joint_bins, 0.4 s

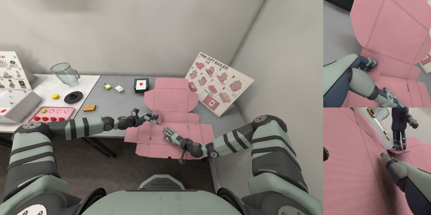R joints 83 38 33 123 -32 42 -105, 381 -70 768, 20 16 -97, 73 63 26, 25, tips 46 87 63, 22 120 81, 4 130 85, -15 122 82. L joints 80 51 67 111 3 8 3, 474 30 888, -9 -97 -25, -85 -6 52, 81, tips 12 10 103, 18 -87 105, 3 -89 105, -11 -90 102. Torso joints 727. Base. Head 0 52. Camera 124 1 1453, 62 0 -79, 0 -100 0

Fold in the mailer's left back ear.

128 128 128 128 128 128 128 32 128 128 128 128 128 128 128 128 129 128 127 129 126 105 130 117 131 156 140 255 128 128 128 128 128 128 128 128 128 128 128 128 128 128 128 128 128 128
